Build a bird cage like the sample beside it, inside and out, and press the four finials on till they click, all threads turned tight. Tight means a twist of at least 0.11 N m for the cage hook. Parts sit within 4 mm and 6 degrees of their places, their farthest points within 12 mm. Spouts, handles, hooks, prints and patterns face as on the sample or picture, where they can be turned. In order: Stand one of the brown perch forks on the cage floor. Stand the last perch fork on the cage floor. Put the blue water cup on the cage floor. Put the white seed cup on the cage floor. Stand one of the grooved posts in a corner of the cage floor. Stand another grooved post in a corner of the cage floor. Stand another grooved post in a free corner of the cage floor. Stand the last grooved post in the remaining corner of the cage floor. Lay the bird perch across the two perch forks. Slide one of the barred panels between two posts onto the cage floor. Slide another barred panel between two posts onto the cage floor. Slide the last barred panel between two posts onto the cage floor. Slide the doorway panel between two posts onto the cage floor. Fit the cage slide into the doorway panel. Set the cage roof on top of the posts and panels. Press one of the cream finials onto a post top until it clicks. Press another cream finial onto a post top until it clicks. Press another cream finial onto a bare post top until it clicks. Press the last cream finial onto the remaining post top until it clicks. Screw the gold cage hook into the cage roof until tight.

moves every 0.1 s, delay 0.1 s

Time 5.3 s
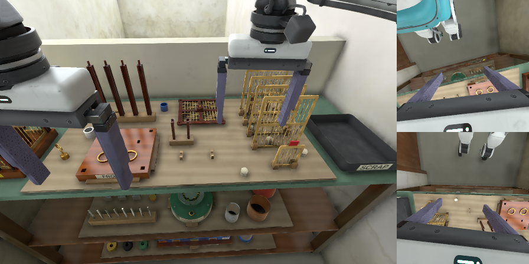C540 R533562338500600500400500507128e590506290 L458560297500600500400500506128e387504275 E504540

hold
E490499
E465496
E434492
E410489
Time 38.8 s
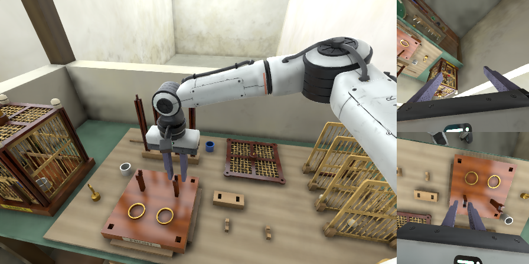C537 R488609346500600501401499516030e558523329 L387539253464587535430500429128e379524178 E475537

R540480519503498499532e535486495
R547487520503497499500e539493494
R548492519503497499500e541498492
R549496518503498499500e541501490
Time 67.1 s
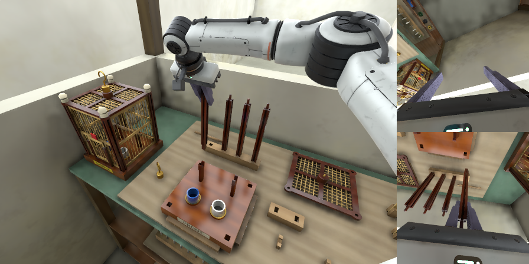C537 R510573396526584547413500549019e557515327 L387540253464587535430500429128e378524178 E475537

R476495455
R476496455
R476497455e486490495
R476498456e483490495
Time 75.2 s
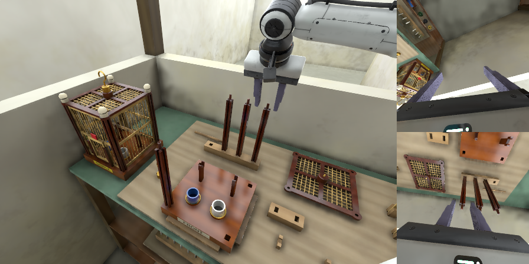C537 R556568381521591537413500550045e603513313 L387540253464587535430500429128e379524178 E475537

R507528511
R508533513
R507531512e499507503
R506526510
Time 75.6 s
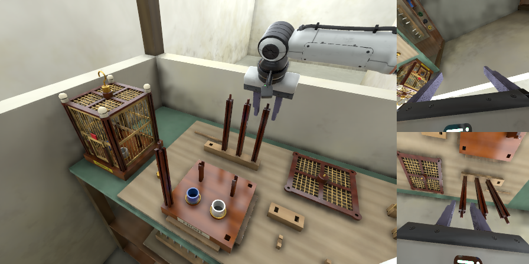C537 R559581386521591536413500550045e604518314 L387540253464587535430500429128e378524178 E475537

R504518507
R503512505
R502505503
hold
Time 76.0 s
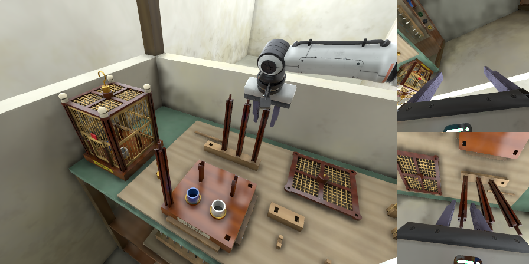C537 R561589389521591537413500550045e603520315 L387540253464587535430500429128e378524178 E475537

hold
R500500499500500500460
R500500500500500500460
R500500500500500500460
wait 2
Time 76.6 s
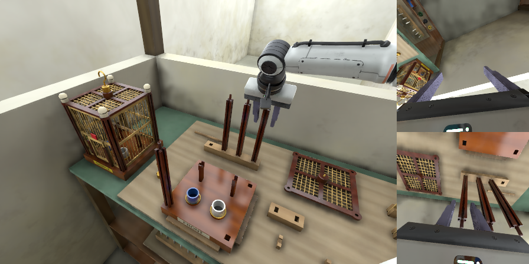C537 R561589389521591537413500550045e603520315 L387540253464587535430500429128e379524178 E475537

R500500500500500500473
hold
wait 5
R500492500
R499483499
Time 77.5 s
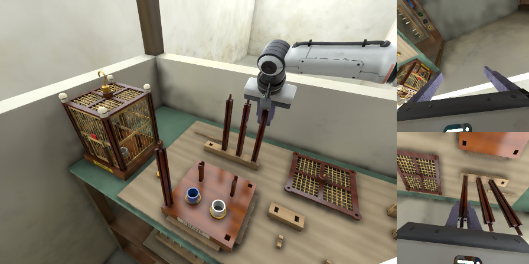C537 R561589389521591537413500550019e603520315 L387540253464587535430500429128e379524178 E475537

R497475494
R494472485
R489478470
R484484460e506492493
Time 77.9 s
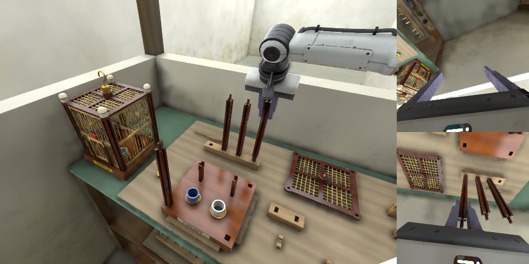C537 R560579386521590537413500550019e604518314 L387540253464587535430500429128e379524178 E475537

R482489455e505491493
R482491453
R482493453
R482495454
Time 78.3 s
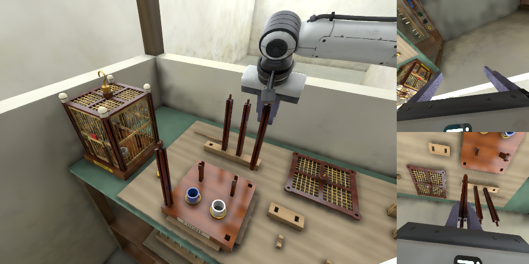C537 R552573367521590538413499550019e607514311 L387540253464587535430500429128e379524178 E475537

R482496453
R481497453
R479497454e486484504
R477498454e480480505
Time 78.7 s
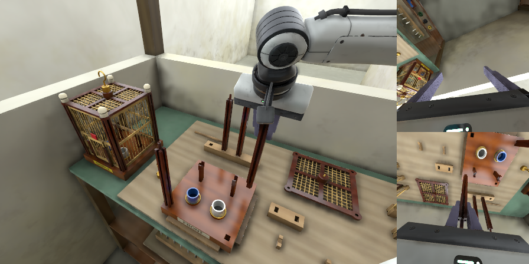C537 R544571346521590538413499550019e605511311 L387540253464587535430500429128e378524178 E475537

R475499455e474479507
R473500457e468479508
R474501463e466480507
R477501469e468483505
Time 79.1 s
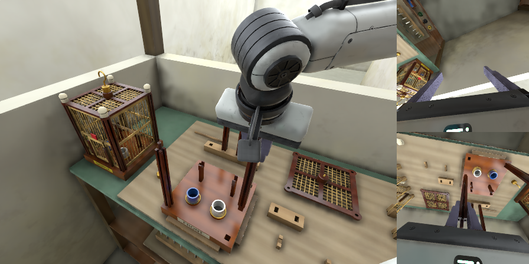C537 R534570326521590538413500550019e593502314 L387540253464587535430500429128e378524178 E475537

R483501477e476487502
R489501485
R494500493
R498500498
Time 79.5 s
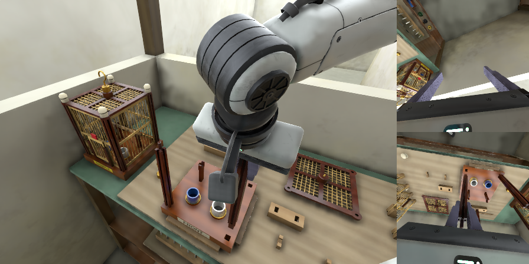C537 R527570316521590537413500550019e582496315 L387540253464587535430500429128e379524178 E475537

hold
hold
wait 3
R499506499
R499512498
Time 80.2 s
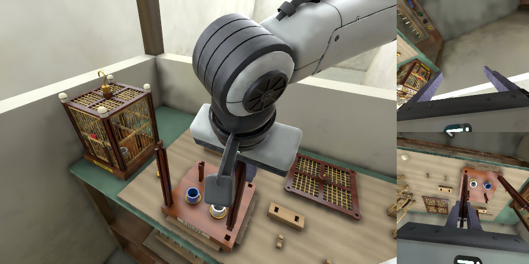C537 R526570315521591537413500550019e582496315 L387539253464587535430500429128e379524178 E475537

R499516498
R498517498
R499515499499500501500
R500510499
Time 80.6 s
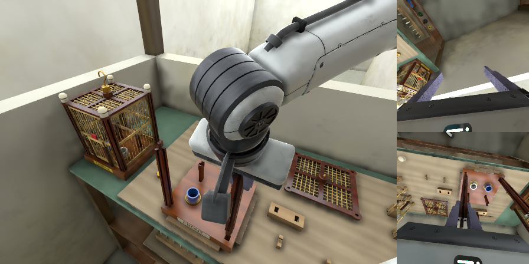C537 R525577315521591537413500550019e579498317 L387539253464587535430500429128e379524178 E475537

R500505499
hold
hold
hold
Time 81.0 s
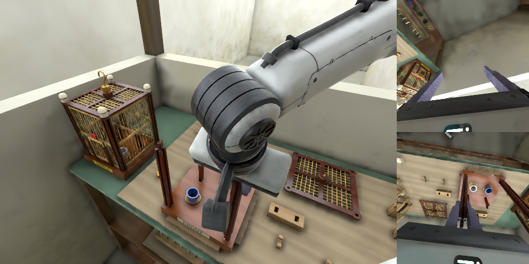C537 R525580314520591536413499550019e578499318 L387539253464587535430500429128e379524178 E475537

R501501501500500499500
R501502501
R500505500
R500508500501500500500
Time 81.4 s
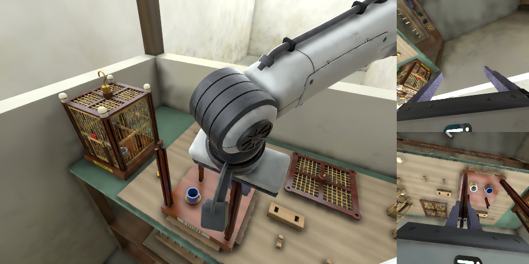C537 R525581315521591536413500550019e578499318 L387539253464587535430500429128e379524178 E475537

R500513500
R501517500
R501521501
R501523501
